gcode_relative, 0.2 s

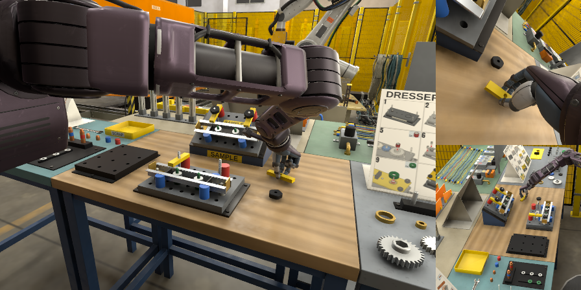R 578 -333 21, 0 0 -100, 92 -38 0, 12, tips 13 26 105, 21 51 106, 5 51 105, -8 34 52, -17 34 47. Base. Camera -150 -433 366, 87 36 -34, 39 -92 2

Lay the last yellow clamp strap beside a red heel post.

G91 G1 X-10.3 Y11.7 Z16.7 A0.0 B0.0 C9.0 S0.5
M100 (little) -0.2 0.1 -1.2
